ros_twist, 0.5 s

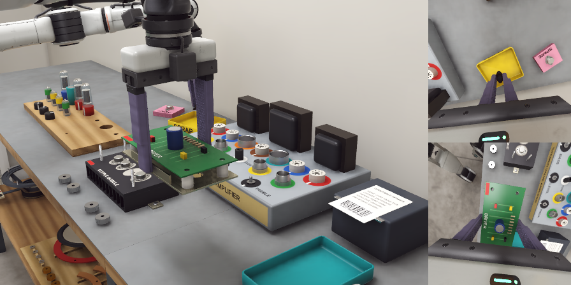R 513 -164 1003, 0 0 -100, 90 43 0, 92. L 625 451 893, 9 3 -99, -35 94 0, 18. Camera 467 -850 1288, 14 92 -36, 99 -16 -3

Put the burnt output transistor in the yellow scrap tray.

right_twist: {linear: {x: 0.000, y: 0.000, z: 0.000}, angular: {x: 0.00, y: 0.00, z: 0.00}}
right_gripper: {position: 0.082}
left_twist: {linear: {x: -0.002, y: -0.001, z: -0.088}, angular: {x: 0.00, y: 0.00, z: 0.00}}
left_gripper: {position: 0.000}
